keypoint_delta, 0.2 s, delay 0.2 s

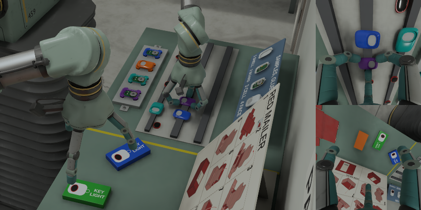R -118 726 687, 0 100 0, 36 0 93, 142, tips 0 -82 147, 71 41 147, -71 41 147. L 99 947 1078, 0 100 0, -98 0 -21, 39, tips 0 27 133, 24 -14 133, -23 -14 133. Camera 946, 1 66 75, 100 -2 0

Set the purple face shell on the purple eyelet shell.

R500500500500500500500500500 L500491500515501503485501497t500495498i494504497m506504497
